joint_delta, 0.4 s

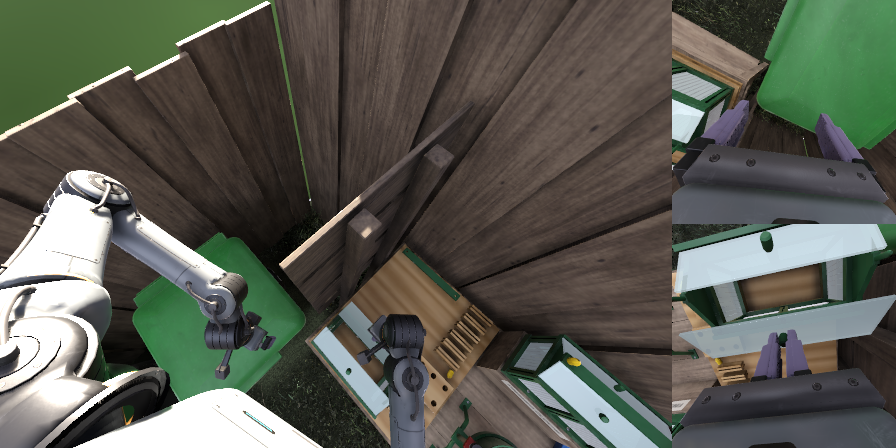R joints -19 3 -25 114 -2 -101 45, 259 -87 222, -13 4 -99, 31 95 0, 12. L joints 51 57 -120 136 -49 -58 152, 110 230 234, 0 0 -100, 0 100 0, 94. Torso joints 760. Base. Camera 211 28 1019, 35 19 -92, 48 -88 0

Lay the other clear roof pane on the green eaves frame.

R471494490495505501502488 L500500500500501499499500 B500500500
